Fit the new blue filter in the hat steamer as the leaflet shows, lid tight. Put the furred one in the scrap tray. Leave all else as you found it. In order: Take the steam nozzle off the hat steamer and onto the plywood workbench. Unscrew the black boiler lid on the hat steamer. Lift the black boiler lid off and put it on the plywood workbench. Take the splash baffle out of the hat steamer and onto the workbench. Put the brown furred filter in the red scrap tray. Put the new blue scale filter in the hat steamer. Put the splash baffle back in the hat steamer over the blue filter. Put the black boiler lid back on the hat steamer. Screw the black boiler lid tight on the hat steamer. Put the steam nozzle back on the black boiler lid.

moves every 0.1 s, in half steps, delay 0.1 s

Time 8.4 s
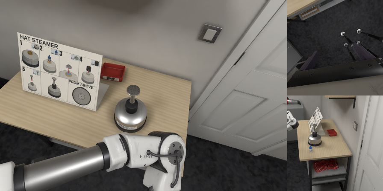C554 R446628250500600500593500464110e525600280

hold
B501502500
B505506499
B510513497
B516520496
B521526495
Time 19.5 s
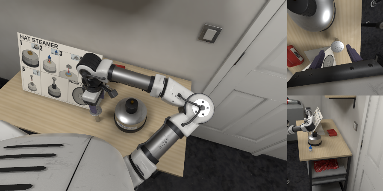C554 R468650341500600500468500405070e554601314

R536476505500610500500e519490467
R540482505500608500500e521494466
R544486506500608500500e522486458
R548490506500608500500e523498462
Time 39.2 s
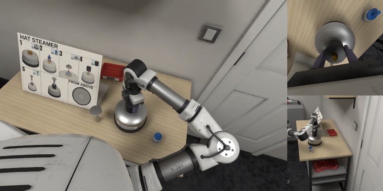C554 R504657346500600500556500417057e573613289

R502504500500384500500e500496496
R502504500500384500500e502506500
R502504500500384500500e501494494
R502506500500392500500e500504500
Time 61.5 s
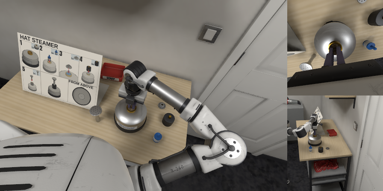C554 R504658346500600500595500470010e571605286

R500450500
R500446500
R500454500e493478493
R498466500e492480495
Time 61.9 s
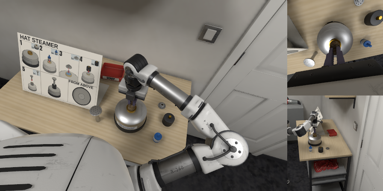C554 R504650346500600500595500470010e570602285

R500480498
R500490500
hold
hold
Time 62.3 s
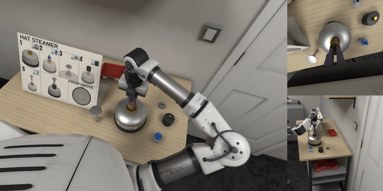C554 R504645346501600500595499470010e569599284

R500500500
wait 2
R495476510500504500500
R490458525500508500500
R477462558500512500500e475490558
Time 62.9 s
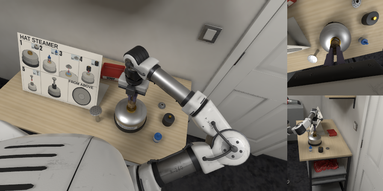C554 R503642347500600500595500469010e568598285

R467482585500514500500e466508591
R459498603500514500500
R457500607500514500500
R457500607502514500500
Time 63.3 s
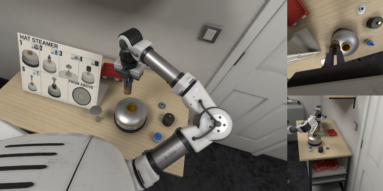C554 R497638364500600499592499460010e562597300

R457500607502512500500
R459502607502512500500
R459500607502514500500
R459500607502514500500
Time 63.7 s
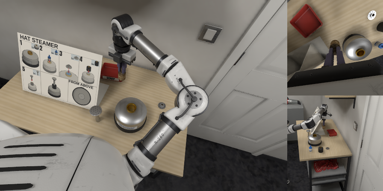C554 R488638386500600499588499452010e549597317

R459500607502514498500
R459502607502514498500
R459504603502514500500
R462526593502514500500
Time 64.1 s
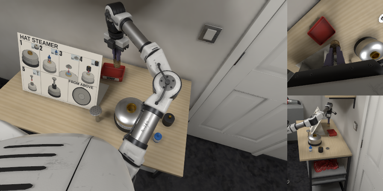C554 R480638407500600499582499443010e531599332

R469552580504516498500
R482582551502516498500
R494594522502514500500
R502582504502510500500
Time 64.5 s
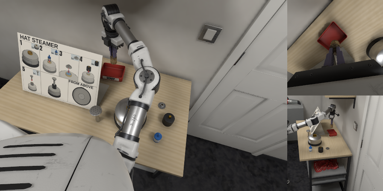C554 R474650420500600499576499435010e516605342

R502554500502506500500
R500528500500504500500
R500514500
hold
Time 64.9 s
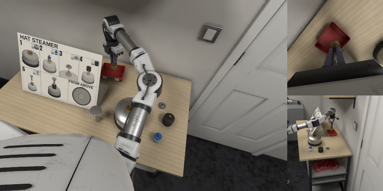C554 R474660420500600500573500432010e519611342

hold
hold
R502524500
R502550500
R500568500
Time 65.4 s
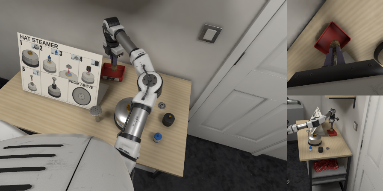C554 R474663420500600500573499432010e520612343

R498566500
R500548500
R500530500
R500512500
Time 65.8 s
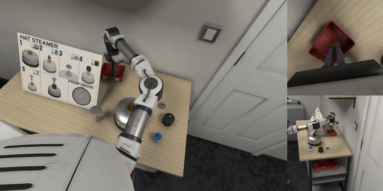C554 R474675420500600500573500432010e522618343

R500508500
hold
hold
R500508500500500500516
hold
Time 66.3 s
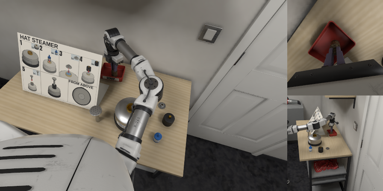C554 R474675420500600500573500432010e522618343

hold
hold
hold
hold
